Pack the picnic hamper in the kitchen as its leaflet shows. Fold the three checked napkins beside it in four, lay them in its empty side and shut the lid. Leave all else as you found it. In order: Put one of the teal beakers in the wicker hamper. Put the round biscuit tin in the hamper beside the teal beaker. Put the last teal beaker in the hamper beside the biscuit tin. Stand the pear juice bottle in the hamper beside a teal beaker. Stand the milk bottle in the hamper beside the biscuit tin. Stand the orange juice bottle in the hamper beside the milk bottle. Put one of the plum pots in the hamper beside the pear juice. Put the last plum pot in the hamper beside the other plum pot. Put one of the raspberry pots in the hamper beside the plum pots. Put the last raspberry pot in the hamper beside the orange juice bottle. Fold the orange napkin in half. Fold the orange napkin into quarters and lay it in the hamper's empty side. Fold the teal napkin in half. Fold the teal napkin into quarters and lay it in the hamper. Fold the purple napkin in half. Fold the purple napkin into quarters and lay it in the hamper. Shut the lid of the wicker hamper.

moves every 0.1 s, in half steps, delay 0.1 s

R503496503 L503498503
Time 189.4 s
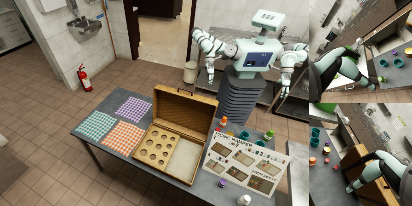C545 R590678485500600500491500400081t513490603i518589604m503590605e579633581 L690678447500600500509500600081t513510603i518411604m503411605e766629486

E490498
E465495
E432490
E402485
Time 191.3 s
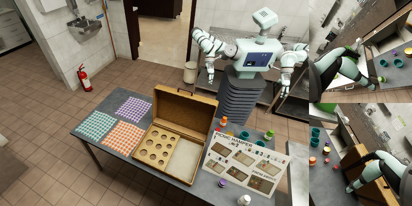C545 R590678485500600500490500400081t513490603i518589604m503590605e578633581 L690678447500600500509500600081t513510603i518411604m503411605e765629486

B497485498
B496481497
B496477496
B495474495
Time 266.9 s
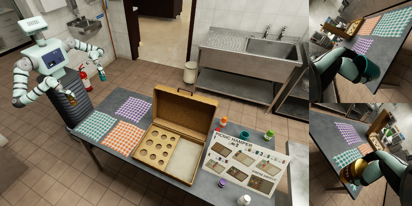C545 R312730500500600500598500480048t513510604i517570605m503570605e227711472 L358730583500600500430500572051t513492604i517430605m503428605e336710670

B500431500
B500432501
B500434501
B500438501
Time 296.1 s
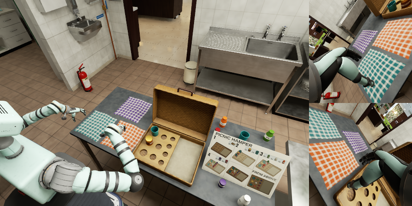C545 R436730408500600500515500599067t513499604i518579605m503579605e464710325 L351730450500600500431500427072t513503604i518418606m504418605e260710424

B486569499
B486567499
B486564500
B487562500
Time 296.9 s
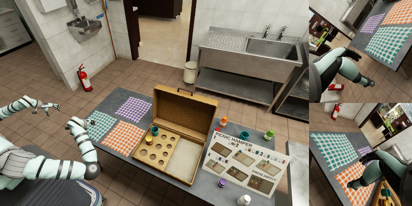C545 R375730423500600500516500599067t513499604i518579605m503579605e407710339 L290730465501600500431500428072t513503604i518418606m504418605e204710439

B491543500
B492537500
B494532500
B495527500
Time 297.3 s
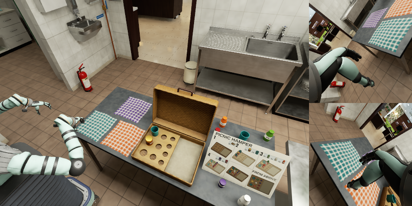C545 R358730428500600500516500599067t513499604i518579605m503579605e388710344 L272730470501600500431500428072t513503604i518418606m504418605e185710444

B496521499
B497515499
B498509500
hold
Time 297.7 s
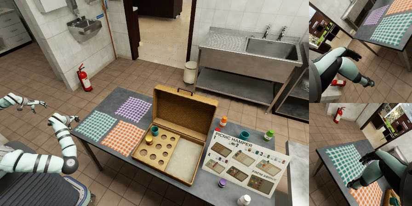C545 R347730431500600500516500599067t513499604i518579605m503579605e379710346 L262730473501600500431500428072t513503604i518418606m504418605e176710447

B500503496
B500507490
B500512483
B500517477
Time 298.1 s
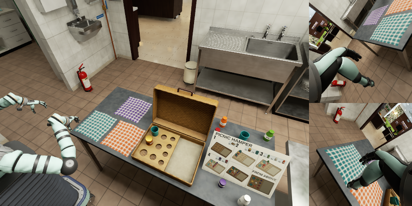C545 R347730430500600500518500598067t513499604i518579605m503579605e376710346 L262730473500600500430500429072t513503604i518418606m504418605e175710449

B501522471
B501527464
B501532458
B501536453
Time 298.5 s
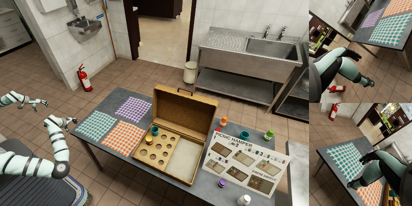C545 R344730427500600500526500597067t513499604i518579605m503579605e366710340 L263730477501600500423500436072t513503604i518418606m504418605e174710461

B502540447
B503543442
B503547437
B503550433
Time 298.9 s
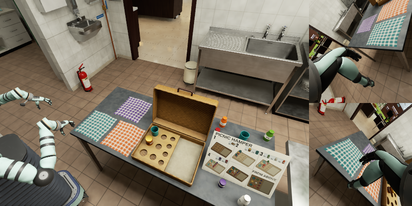C545 R339730420500600500541500591067t513499604i518579605m503579605e347710331 L268730483500600500414500449072t513503604i518418606m504418605e177710482

B503553430
B503555427
B504557424
B504560421
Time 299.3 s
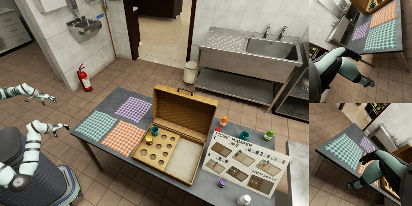C545 R330730414500600500560500580067t513499604i518579605m503579605e319710325 L275730491500600500405500469072t513503604i518418606m504418605e186710508

B504561420
B505561419
B505562418
B505562417
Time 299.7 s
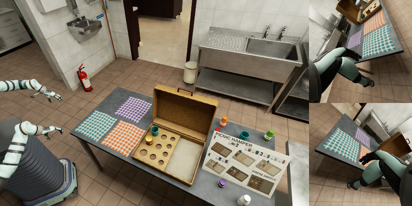C545 R319730409500600500578500563067t513499604i518579605m503579605e287710326 L284730498500600500400500493072t513503604i518418606m504418605e203710536

B505561418
B504561419
B504560420
B504559422
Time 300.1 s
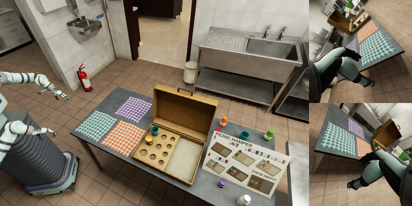C545 R308730407500600500591500541067t513499604i518579605m503579605e255710335 L296730501500600500402500518072t513503604i518418606m504418605e227710559

B504557425
B504554428
B503551432
B503548436
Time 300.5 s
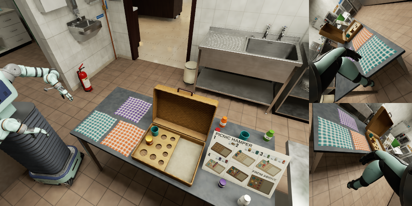C545 R296730408500600500598500518067t513499604i518579605m503579605e228710350 L307730503500600499409500541072t513503604i518418606m504418605e254710575

B503545440
B502542445
B501538450
B501533456
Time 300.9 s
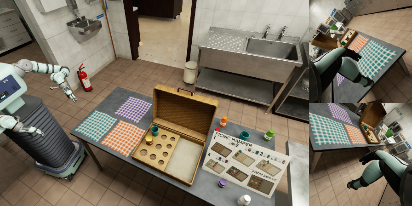C545 R288730411500600500600500500067t513499604i518579605m503579605e210710366 L316730501500600499418500557072t513503604i518418606m504418605e277710582

B501529462
B501525468
B501520474
B501514480
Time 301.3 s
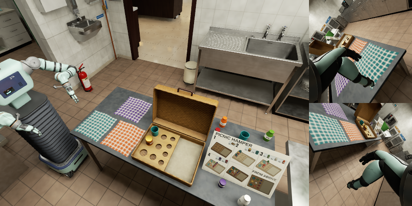C545 R283730413500600500599500487067t513499604i518579605m503579605e200710378 L322730500500600499426500567072t513503604i518418606m504418605e293710585

B500510486
B500505493
B500503499
B500506501
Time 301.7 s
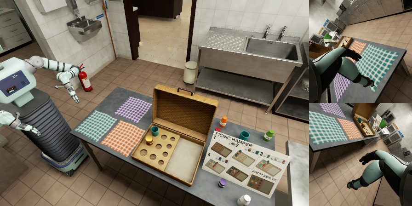C545 R281730414500600500599500483067t513499604i518579605m503579605e196710383 L324730499500600499429500570072t513503604i518418606m504418605e299710585

B500512500
B500519500
B500525500
B500531500
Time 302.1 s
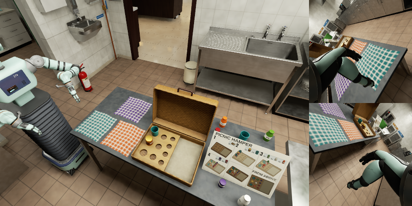C545 R283730417500600501599500483067t513499604i518579605m503579605e199710388 L326730502500600500429500570072t513503604i518418606m504418605e301710590

B500537500
B500543500
B500548500
B500552500
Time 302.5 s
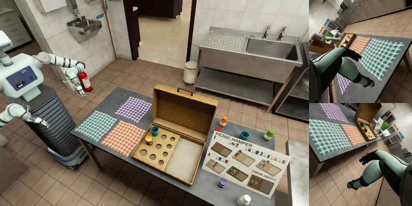C545 R291730432500600500599500483067t513499604i518579605m503579605e206710402 L333730517500600500429500570072t513503604i518418606m504418605e309710604

B500556500
B500560500
B500564500
B500566500
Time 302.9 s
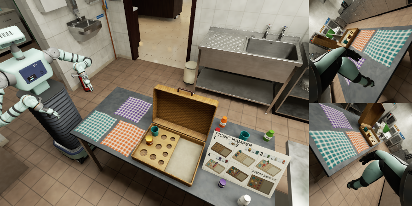C545 R302730455500600500599500483067t513499604i518579605m503579605e218710424 L345730539500600500429500570072t513503604i518418606m504418605e320710626

B500568500
B500570500
B500571500
B500571500
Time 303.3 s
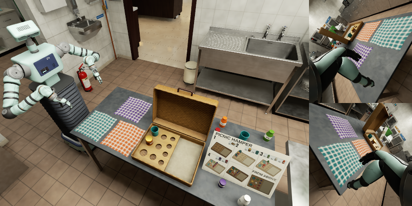C545 R316730482500600500599500483067t513499604i518579605m503579605e231710451 L359730567500600500429500570072t513503604i518418606m504418605e334710653

B500571500
B500571500
B500569500
B500567500
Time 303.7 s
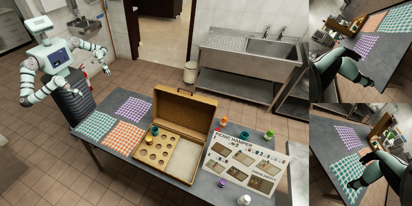C545 R330730510500600500599500483067t513499604i518579605m503579605e246710480 L373730595500600499429500570072t513503604i518418606m504418605e348710682

B500565500
B500562500
B500559500
B500555500
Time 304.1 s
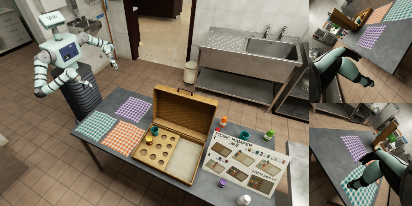C545 R344730536500600500599500483067t513499604i518579605m503579605e259710505 L387730621500600499429500570072t513503604i518418606m504418605e362710707

B500550500
B500545500
B500540500
B500535500
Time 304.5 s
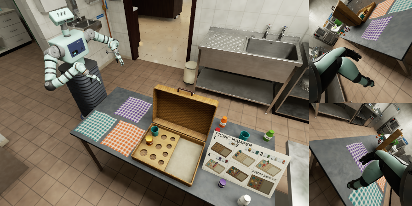C545 R354730557500600500599500483067t513499604i518579605m503579605e269710526 L397730642500600499429500570072t513503604i518418606m504418605e372710728

B500529500
B500523500
B500516500
B500510500
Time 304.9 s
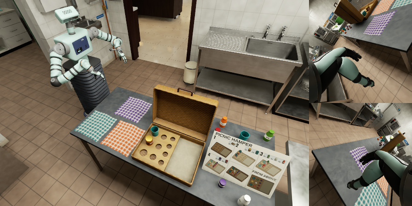C545 R360730569500600500599500483067t513499604i518579605m503579605e275710538 L403730654500600499429500570072t513503604i518418606m504418605e378710740

hold
hold
hold
hold
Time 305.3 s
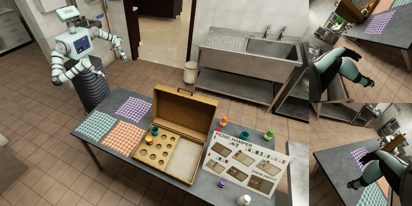C545 R361730571500600500599500483067t513499604i518579605m503579605e277710540 L404730656500600499429500570072t513503604i518418606m504418605e379710742

hold
hold
B500501498
B500505494
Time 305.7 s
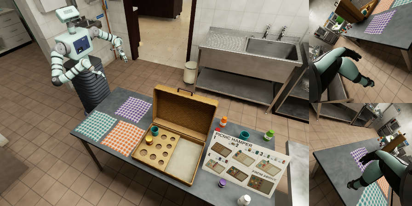C545 R361730571500600500599500483067t513499604i518579605m503579605e277710540 L404730655500600499429500570072t513503604i518418606m504418605e379710742

B500510488
B500515481
B500520474
B500525467
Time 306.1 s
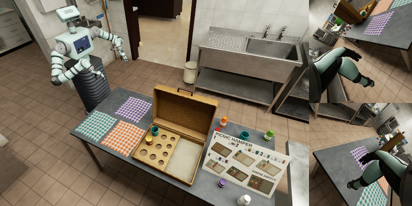C545 R359730571500600500598500479067t513499604i518579605m503579605e274710544 L405730654500600500431500573072t513503604i518418606m504418605e384710742

B500529461
B501534455
B501538450
B501542444
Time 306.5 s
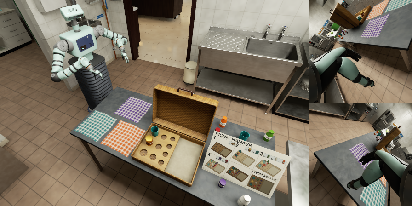C545 R355730575500600500595500468067t513499604i518579605m503579605e267710558 L410730652500600500440500580072t513503604i518418606m504418605e399710742

B501546439
B502549436
B502552432
B502555427
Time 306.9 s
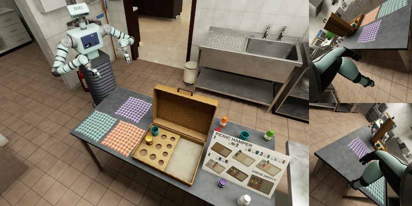C545 R348730582500600500587500451067t513499604i518579605m503579605e259710581 L417730647500600500456500590072t513503604i518418606m504418605e423710737

B503558424
B503559423
B503561420
B503562419
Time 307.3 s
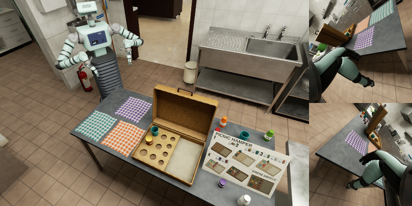C545 R342730592500600500573500432067t513499604i518579605m503579605e255710612 L424730639500600500478500598072t513503604i518418606m504418606e450710725

B503562418
B503562418
B504563418
B504562419
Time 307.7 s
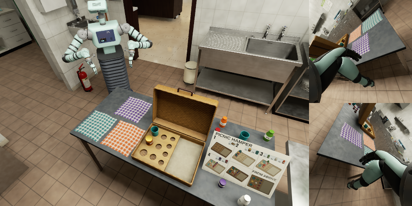C545 R338730604500600500554500416067t513499604i518579605m503579605e259710645 L430730629500600500504500600072t513503604i518418606m504418606e477710706

B503560420
B503559422
B503557425
B502555427
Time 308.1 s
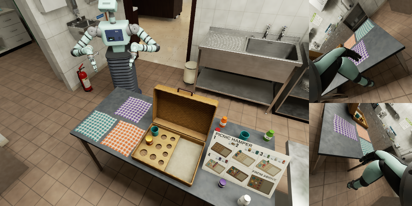C545 R338730616500600500531500405067t513499604i518579605m503579605e271710676 L433730618499600500528500596072t513503604i518418606m504418605e497710681

B502552431
B502549435
B502546440
B501543445
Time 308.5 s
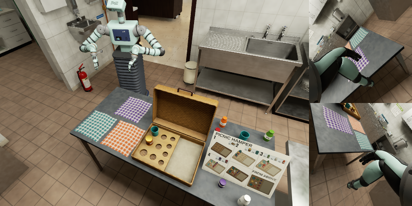C545 R339730627500600500510500401067t513499604i518579605m503579605e287710700 L433730608499600500548500588072t513503604i518418606m504418605e509710656

B501539449
B501534455
B500530461
B500525467
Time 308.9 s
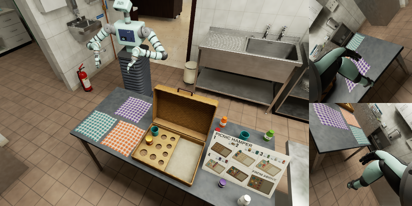C545 R342730633500600500496500400067t513499604i518579605m503579605e302710715 L432730602499600500560500580072t513503604i518418606m504418605e514710636

B500520473
B500515480
B500510487
B500505493
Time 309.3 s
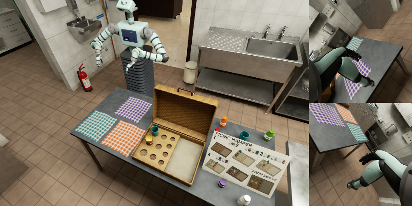C545 R344730638500600500486500401067t513499604i518579605m503579605e311710722 L430730597499600500568500573072t513503604i518418606m504418605e516710625

B500502498
B500503500
B500507501
B501511501
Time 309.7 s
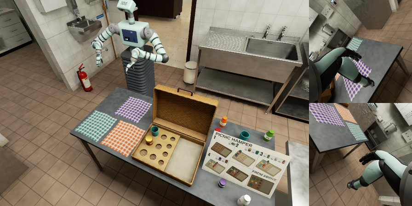C545 R344730638500600500484500401067t513499604i518579605m503579605e313710722 L430730597500600500569500572072t513503604i518418606m504418606e516710623

B501514500
B501517500
B501521500
B501524500
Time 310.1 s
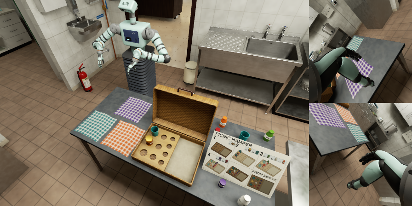C545 R349730636500600500484500401067t513499604i518579605m503579605e318710719 L434730594500600500569500572072t513503604i518418606m504418605e522710620

B501527500
B501531500
B501534500
B501537500
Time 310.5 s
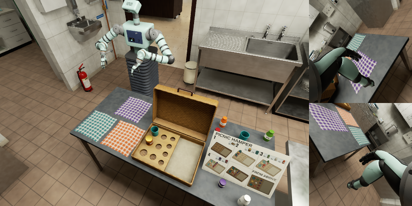C545 R360730630500600500484500401067t513499604i518579605m503579605e329710713 L446730588500600500569500572072t513503604i518418606m504418605e532710614

B502540500
B502543500
B502546500
B502549500
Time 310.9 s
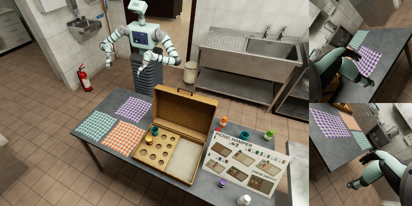C545 R376730621500600500484500401067t513499604i518579605m503579605e344710705 L461730580500600500569500572072t513503604i518418606m504418605e548710606

B502551500
B502553501
B502556501
B502558500
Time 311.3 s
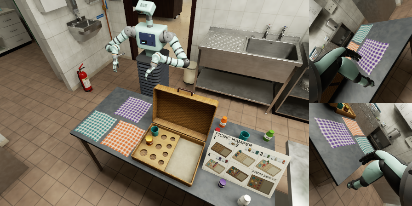C545 R396730610500600500485500401067t513499604i518579605m503579605e364710694 L482730569500600500569500572072t513503604i518418606m504418605e568710595

B502561500
B502563500
B503564500
B503566500
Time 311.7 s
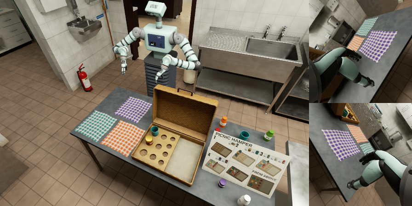C545 R420730597500600500485500401067t513499604i518579605m503579605e388710681 L505730556500600500569500572072t513503604i518418606m504418605e592710582

B503568500
B503569500
B502570500
B502571500
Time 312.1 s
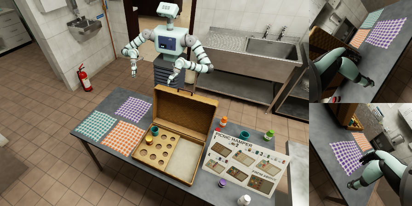C545 R447730583500600500485500401067t513499604i518579605m503579605e415710667 L532730541500600500569500572072t513503604i518418606m504418605e618710568

B503573501
B503573501
B503573500
B503574500
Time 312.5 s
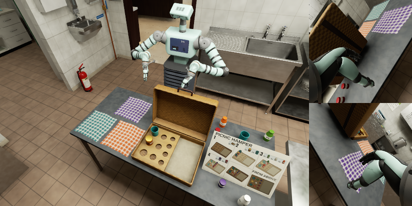C545 R475730568500600500485500401067t513499604i518579605m503579605e443710651 L561730526500600500569500573072t513503604i518418606m504418605e647710553

B503575500
B503575500
B503574500
B503574500
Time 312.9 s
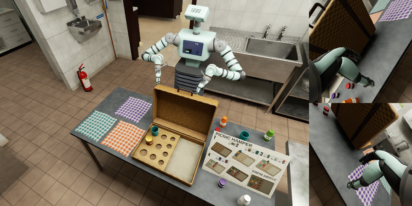C545 R505730552500600500485500401067t513499604i518579605m503579605e472710636 L590730510499600500569500573072t513503604i518418606m504418605e676710537

B503574500
B503573500
B503572500
B503572501
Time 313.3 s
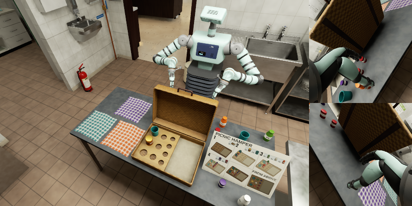C545 R534730536500600500485500401067t513499604i518579605m503579605e501710620 L619730495499600500569500573072t513503604i518418606m504418605e705710521

B502570501
B502570500
B503569500
B503566500
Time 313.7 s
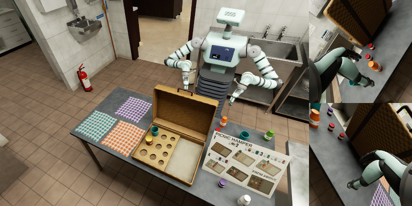C545 R562730521500600500485500401067t513499604i518579605m503579605e530710605 L648730480499600500569500573072t513503604i518418606m504418605e734710506

B503565500
B503564500
B502562500
B502559500
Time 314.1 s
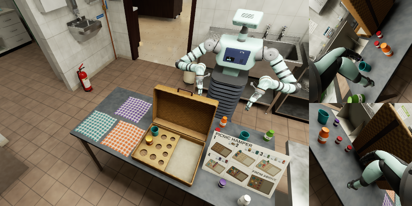C545 R585730508500600500485500401067t513499604i518579605m503579605e555710591 L670730467499600500569500573072t513503604i518418606m504418605e759710492

B502557500
B502554500
B502552500
B502549501
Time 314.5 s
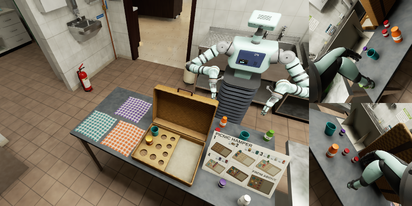C545 R611730495500600500485500401067t513499604i518579605m503579605e578710579 L696730454499600500569500573072t513503604i518418606m504418605e782710480

B502547501
B502544500
B502541500
B501539500
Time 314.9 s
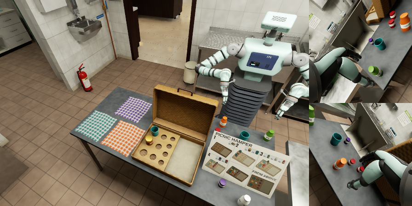C545 R630730484500600500485500401067t513499604i518579605m503579605e597710568 L715730443499600500569500573072t513503604i518418606m504418606e801710470

B501536500
B501532500
B501529500
B501526500
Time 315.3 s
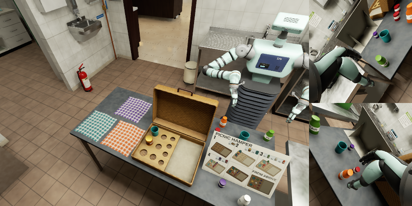C545 R644730477500600500485500401067t513499604i518579605m503579605e611710561 L730730436499600500569500573072t513503604i518418606m504418605e815710463

B501522500
B501519500
B501516500
B501512500
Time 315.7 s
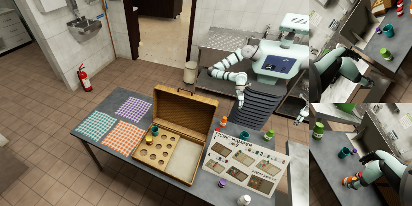C545 R653730472500600500485500401067t513499604i518579605m503579605e620710556 L739730431499600500569500573072t513503604i518418606m504418605e824710458

B500508500
B500505500
hold
hold
